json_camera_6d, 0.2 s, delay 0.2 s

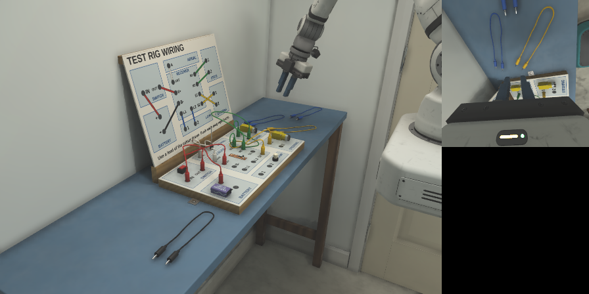R 215 -194 1287, -31 82 48, 65 55 -53, 22. Base. Camera 1346, 0 -90 -43
{"arm": {"position": [0.215, -0.194, 1.287], "rotation": [0.695, -0.147, 0.704, 0.649, 0.551, -0.525], "gripper": 0.022}, "base": [0.000, 0.000, 0.000]}

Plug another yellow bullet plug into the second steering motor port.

{"arm": {"position": [0.221, -0.179, 1.308], "rotation": [0.800, 0.132, 0.585, 0.439, 0.535, -0.722], "gripper": 0.022}, "base": [0.000, 0.000, 0.000]}
